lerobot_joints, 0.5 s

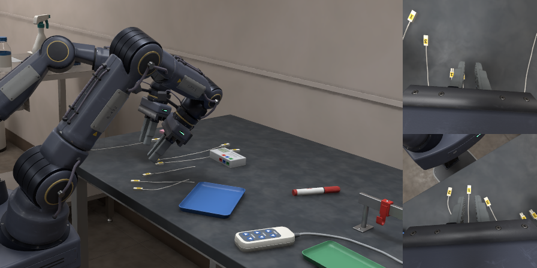R joints 2 30 0 86 4 92 37, 405 -185 77, -47 39 -79, 59 81 4, 19. L joints -30 61 4 48 -14 100 22, 499 -50 70, -29 9 -95, 26 96 1, 19. Torso joints 412. Camera -554 -1197 568, 72 63 -29, 67 -74 4
{"right_j1.pos": 2.2, "right_j2.pos": 29.9, "right_j3.pos": 0.3, "right_j4.pos": 86.1, "right_j5.pos": 4.1, "right_j6.pos": 92.5, "right_j7.pos": 37.5, "right_grip.pos": 17, "left_j1.pos": -30.4, "left_j2.pos": 60.7, "left_j3.pos": 3.7, "left_j4.pos": 47.6, "left_j5.pos": -14.0, "left_j6.pos": 99.9, "left_j7.pos": 21.9, "left_grip.pos": 17, "t1.pos": 412.1}

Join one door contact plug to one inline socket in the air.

{"right_j1.pos": 4.8, "right_j2.pos": 32.4, "right_j3.pos": -0.8, "right_j4.pos": 94.8, "right_j5.pos": 9.6, "right_j6.pos": 85.2, "right_j7.pos": 39.3, "right_grip.pos": 17, "left_j1.pos": -32.3, "left_j2.pos": 76.2, "left_j3.pos": 3.9, "left_j4.pos": 27.1, "left_j5.pos": -13.8, "left_j6.pos": 107.0, "left_j7.pos": 20.0, "left_grip.pos": 17, "t1.pos": 412.1}
